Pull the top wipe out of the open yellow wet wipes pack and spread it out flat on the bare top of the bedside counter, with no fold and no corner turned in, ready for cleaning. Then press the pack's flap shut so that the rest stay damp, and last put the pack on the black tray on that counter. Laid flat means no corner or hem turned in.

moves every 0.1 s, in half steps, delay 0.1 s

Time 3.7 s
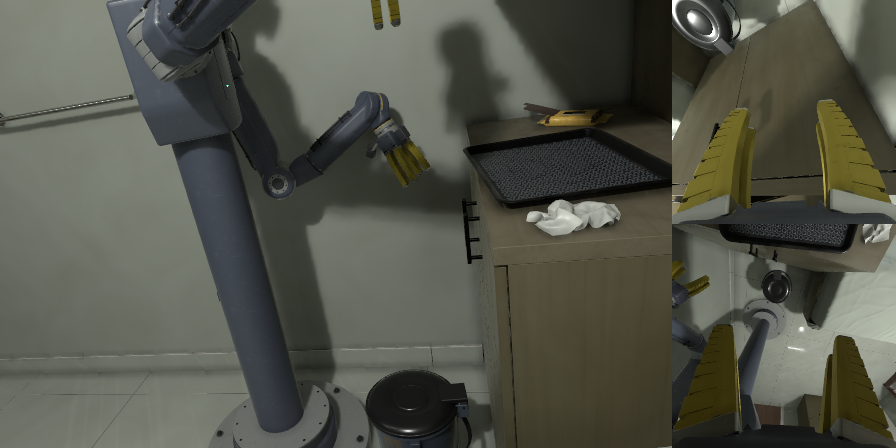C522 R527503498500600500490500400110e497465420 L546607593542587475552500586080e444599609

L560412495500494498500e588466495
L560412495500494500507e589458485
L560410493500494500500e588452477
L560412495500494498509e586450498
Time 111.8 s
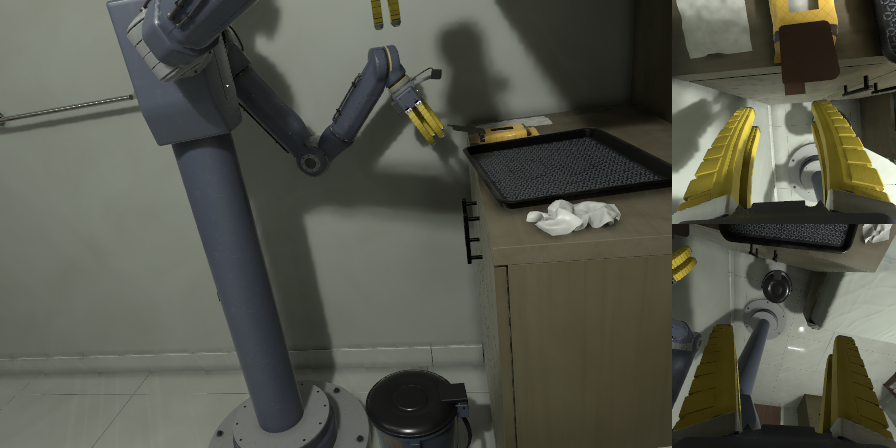C522 R527503498500600500490500400110e497465420 L561579581549587491482500402070e474586614

L530490494
L526482495
L522474495
L522466495
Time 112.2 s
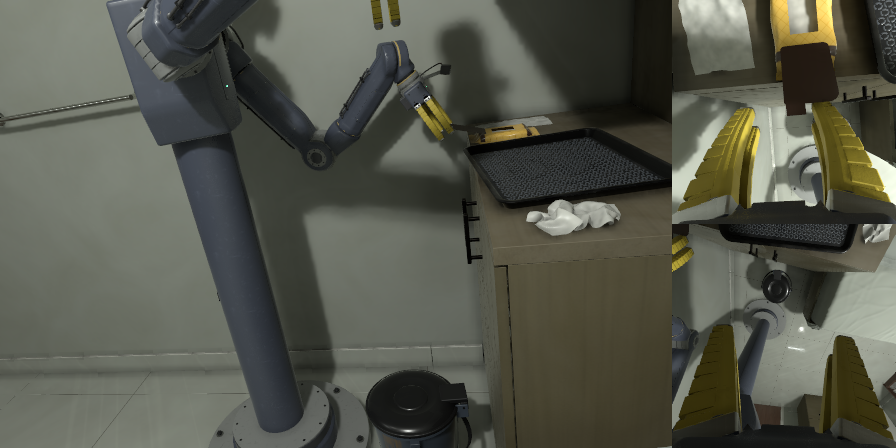C522 R527503498500600500490500400110e497465420 L566576580549587491482500402070e479583613

L526462495
L532462494e534472480
L541466491e539466485
L553470490e544460497
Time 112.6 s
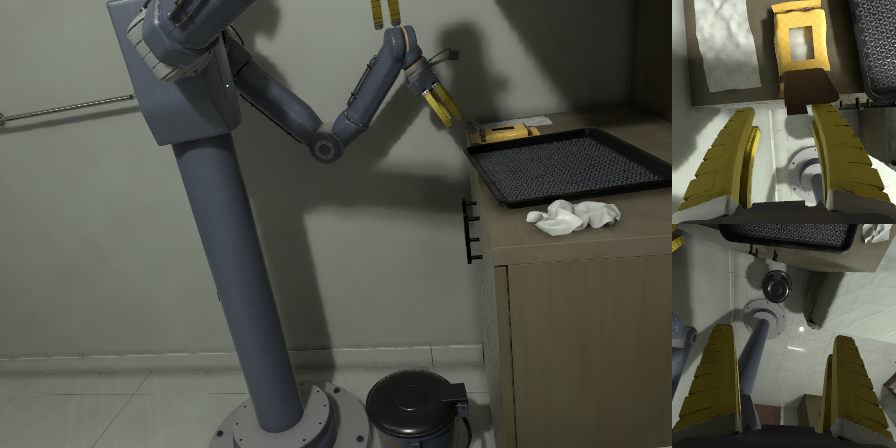C522 R527503498500600500490500400110e497465420 L574567579549587491481500402070e488575609

L565480490e548456510
L571492485e546454517
L577504485e545454519
L577514487e542454517
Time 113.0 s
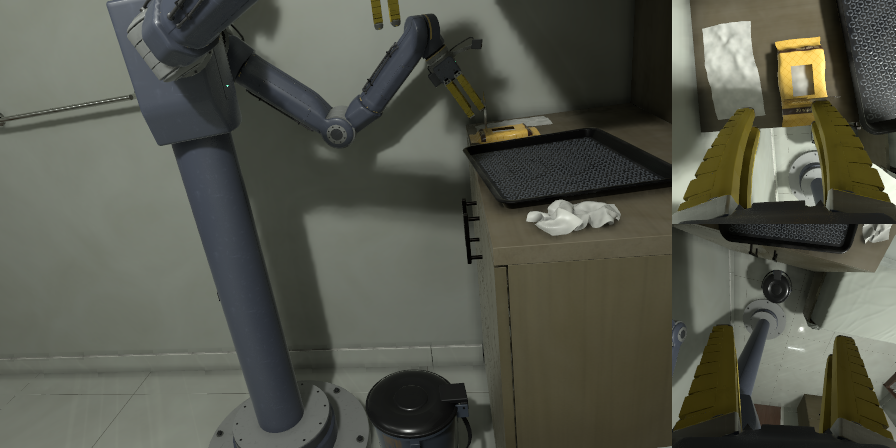C522 R527503498500600500490500400110e497465420 L587565576548587491482500402070e496568610

L569518488501502506500e541450505
L561520489501502512500e543442491
L557522487502500516500
L553522490504500518500
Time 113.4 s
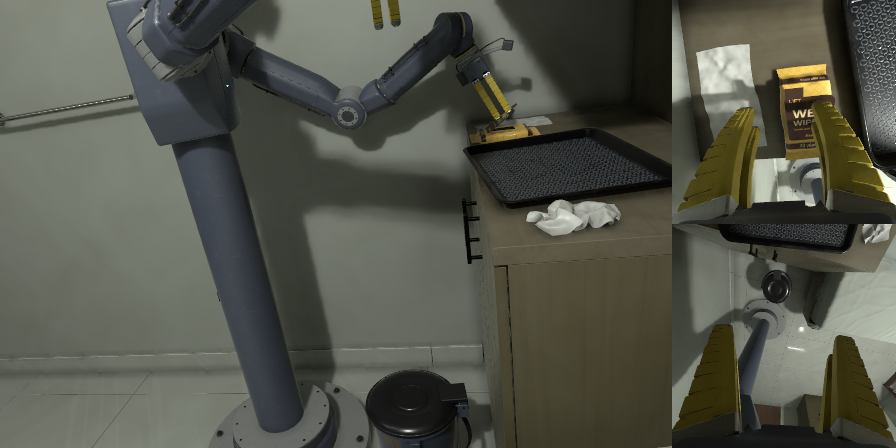C522 R527503498500600500490500400110e497465420 L602569573542590492481500402070e506555611

L545518491504500518500
L535514492502500514500
L520508496501500508500
hold
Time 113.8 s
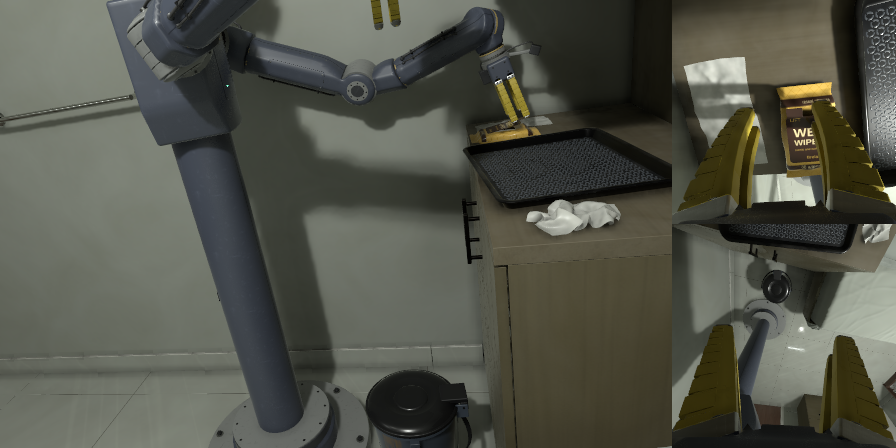C522 R527503498500600500490500400110e497465420 L612573572530595494481500402070e516537605

L500502500
hold
hold
L500504500
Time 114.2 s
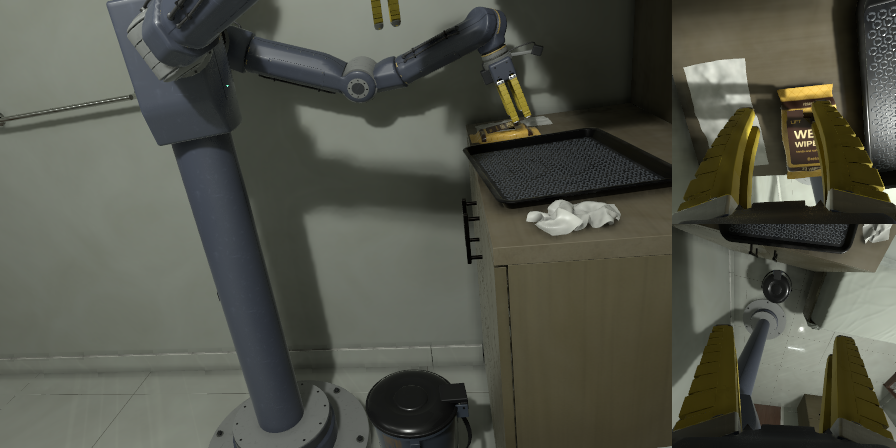C522 R527503498500600500490500400110e497465420 L612573572530595494481500402070e516537605

L500506500
L500508500
L498508500
L498508500
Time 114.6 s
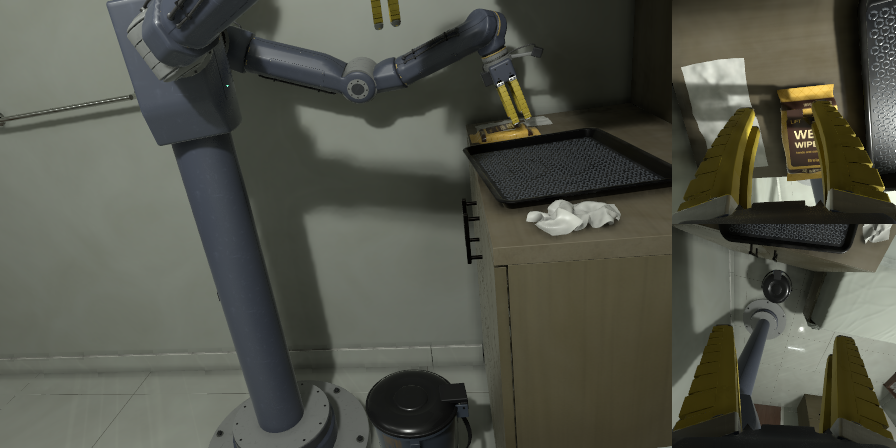C522 R527503498500600500490500400110e497465420 L612574572530595494481500402070e516537605

L500506500
L500506500
L500508500
L500510500
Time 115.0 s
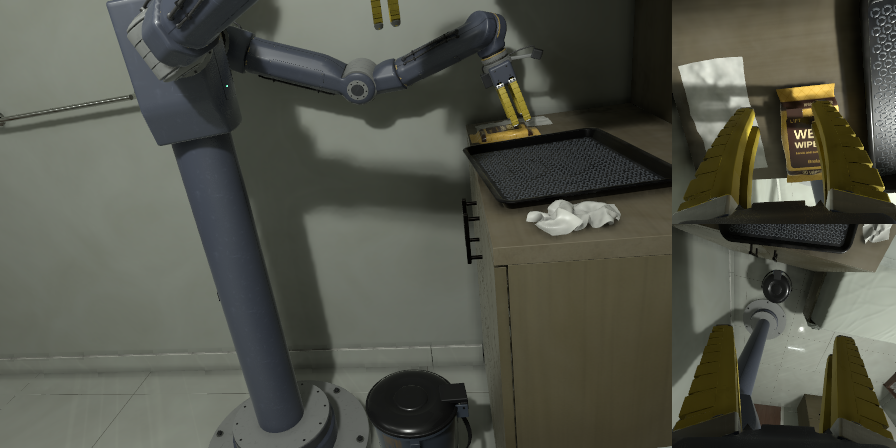C522 R527503498500600500490500400110e497465420 L612575572530595494481500402070e515538605

L500512500
hold
hold
L500512502
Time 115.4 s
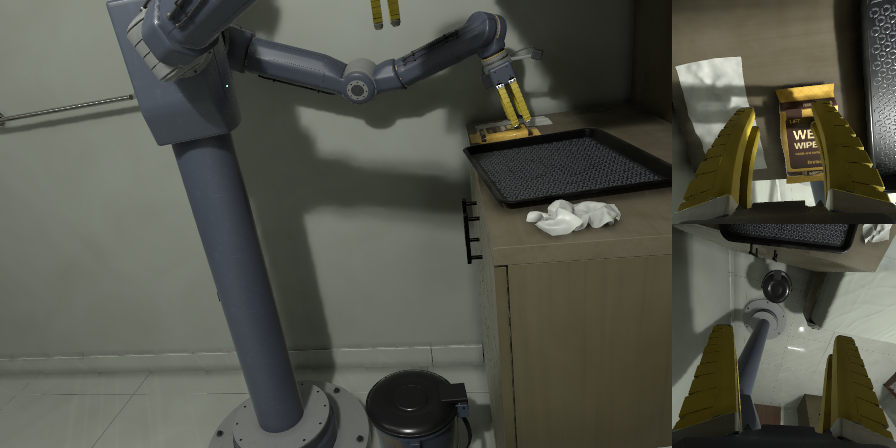C522 R527503498500600500490500400110e497465420 L612575571530595493481499402069e515538605

L500514502
hold
hold
L500514504
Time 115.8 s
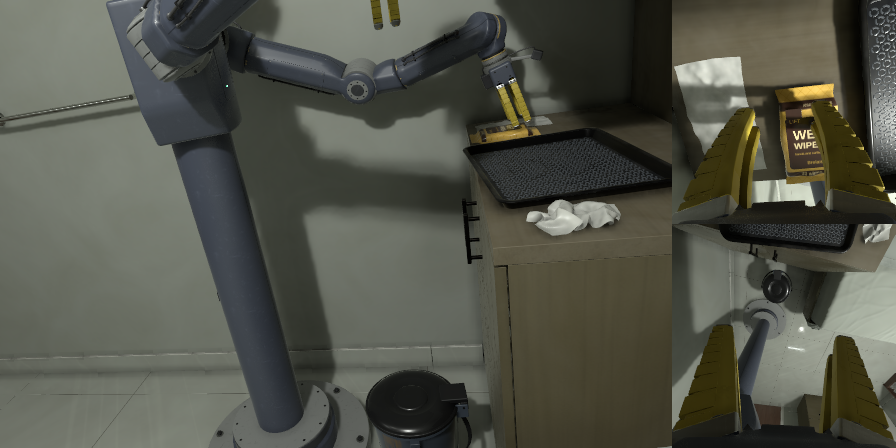C522 R527503498500600500490500400110e497465420 L612576571530595493481499402069e515538605

L500516504
hold
hold
L500518504
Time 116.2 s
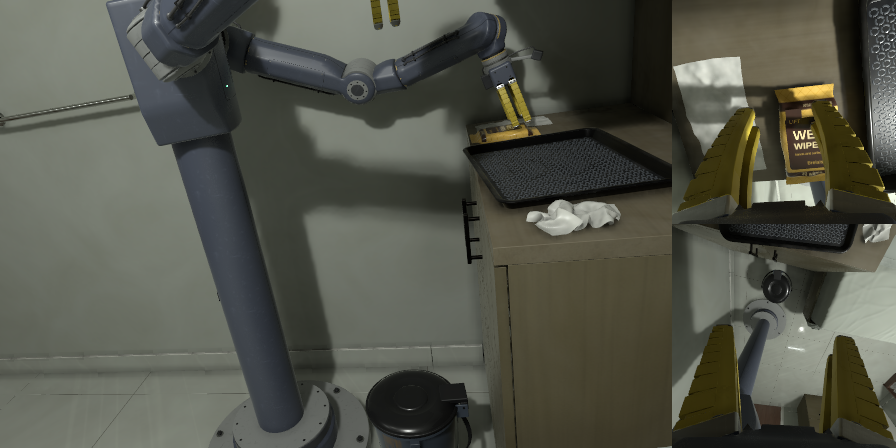C522 R527503498500600500490500400110e497465420 L612576571530595492481498402069e515538605

hold
L500516502
hold
hold
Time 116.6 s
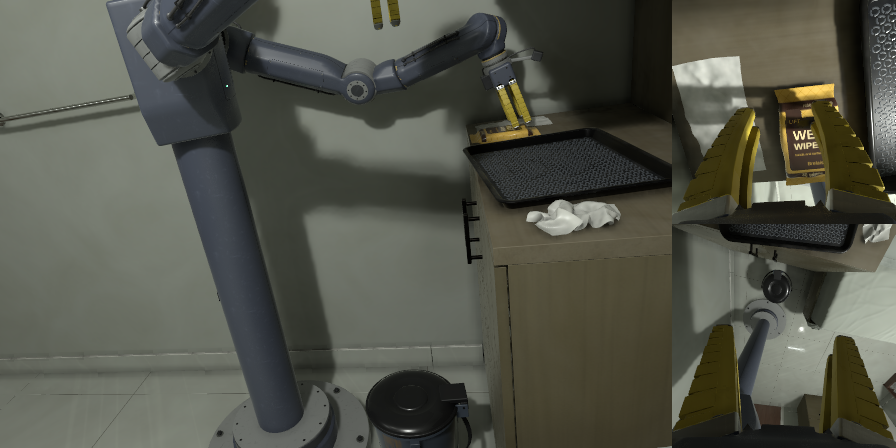C522 R527503498500600500490500400110e497465420 L612576571530595492481498402069e515538605

hold
L500500504
L498484504504498498504
L492472497503500494500
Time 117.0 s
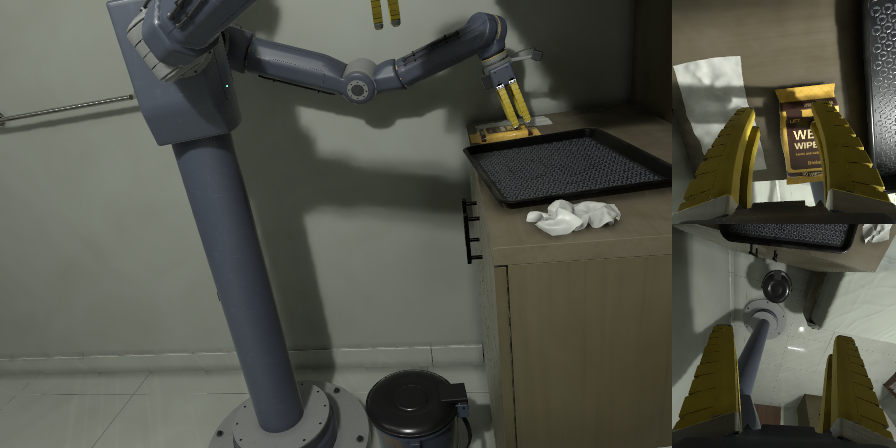C522 R527503498500600500490500400110e497465420 L612576572529595493481499402070e515538605

L481470492501500488517
L468484486500498480500
L458498483497498474516
L453502481497500474500
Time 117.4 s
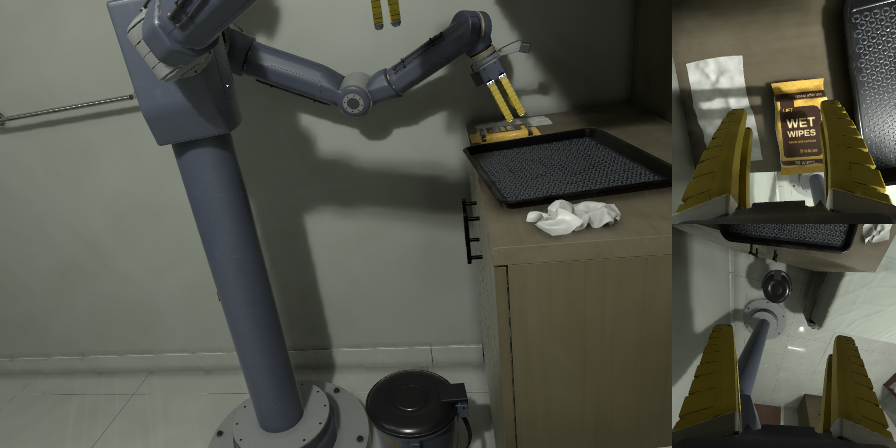C522 R527503498500600500490500400110e497465420 L606571569541591493482501402090e511546607

L456502483497500476507
L466502486498500480500
L476502489498500486500
L487502493
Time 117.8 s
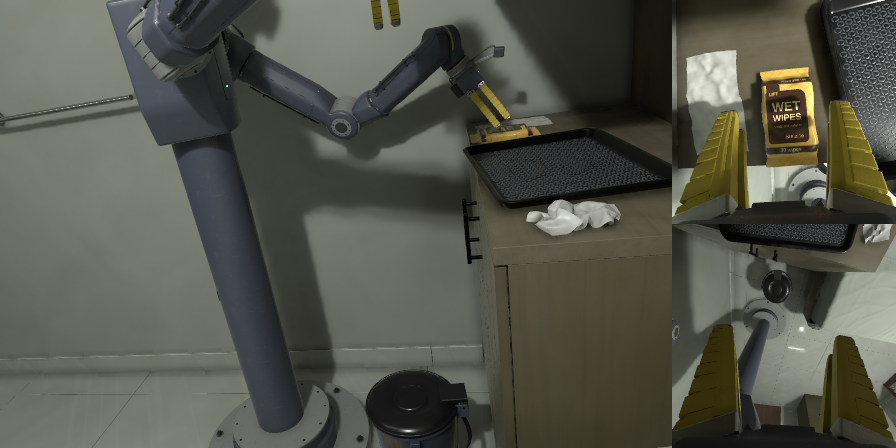C522 R527503498500600500490500400110e497465420 L597571566556582492482502402102e500564611

hold
hold
hold
L500518500500500500497
L500534502e488514503
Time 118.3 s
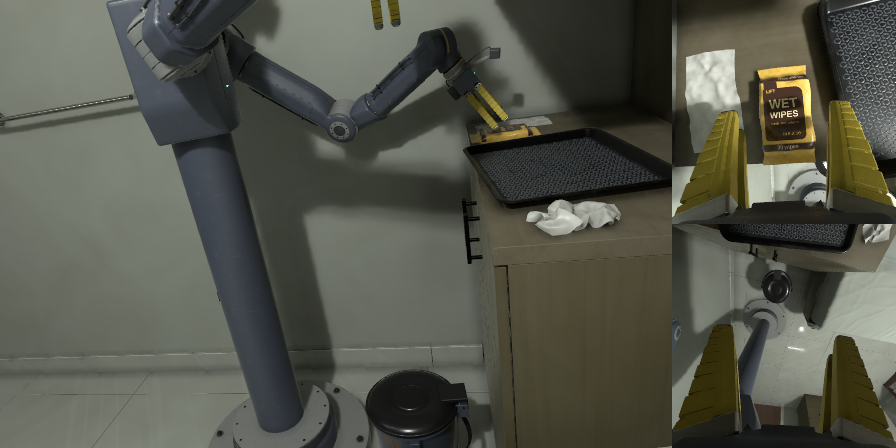C522 R527503498500600500490500400110e497465420 L597572565557582491482502402103e499564612

L500538502
L500534500
L500532500
L500530500
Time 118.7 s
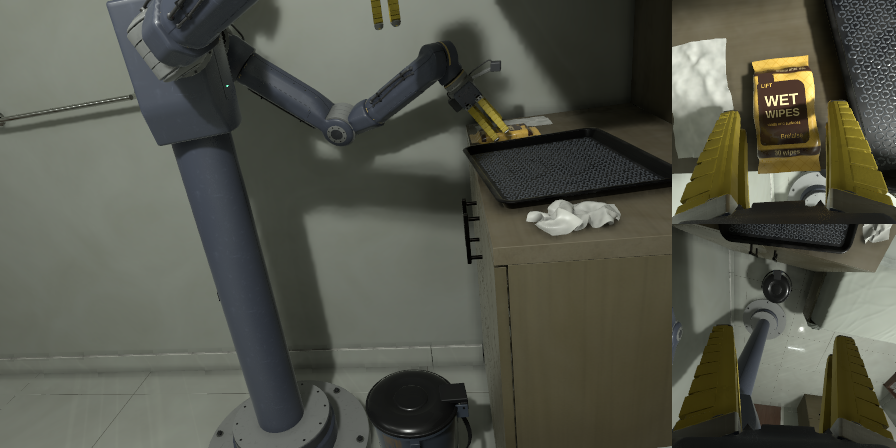C522 R527503498500600500490500400110e497465420 L597581566557582492482502402100e497567613

L500518500
hold
L500506500500500500500
hold
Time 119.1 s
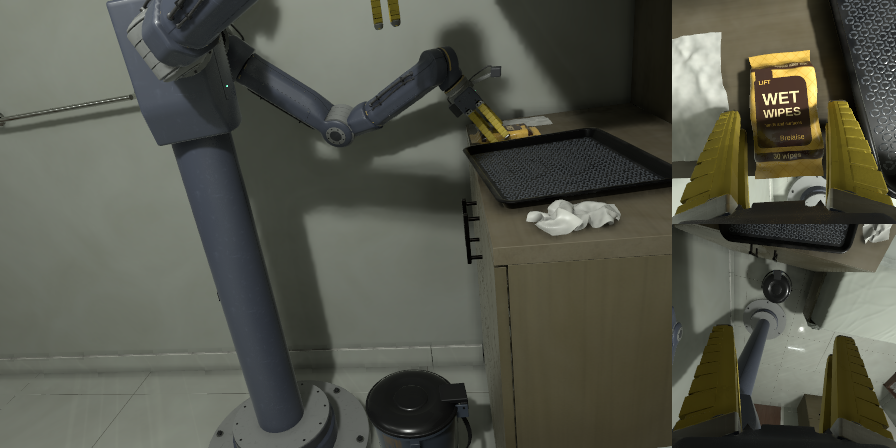C522 R527503498500600500490500400110e497465420 L597582566557582491482501402100e496568614

L500506500502500500483
hold
hold
hold
hold
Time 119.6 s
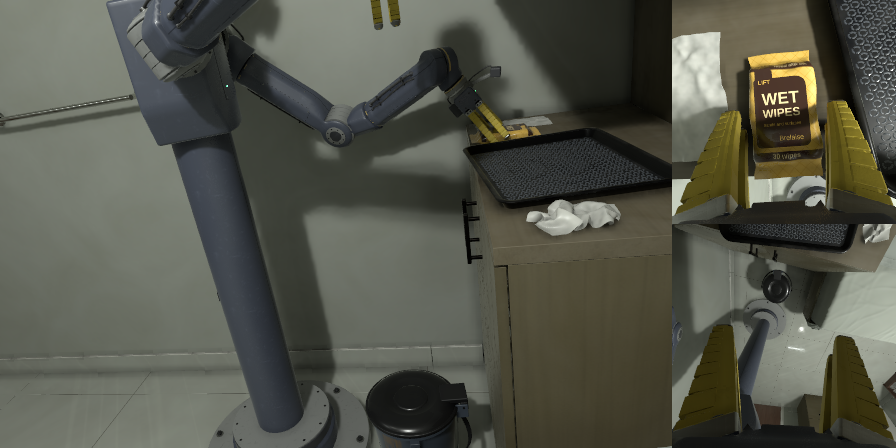C522 R527503498500600500490500400110e497465420 L597582565557582490482500402096e496568614

L500508504
hold
hold
L500488502502500500490
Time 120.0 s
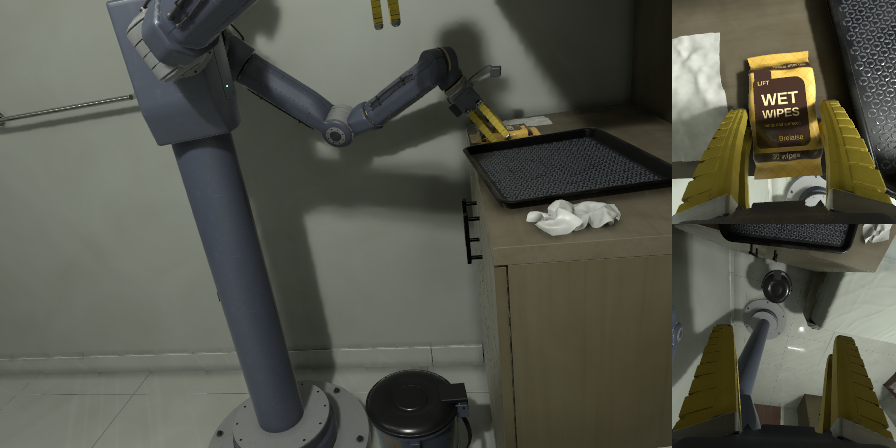C522 R527503498500600500490500400110e497465420 L597582565557582490482501402086e496568614

L500470500
L500454496502500500500
L498454496
L500472498
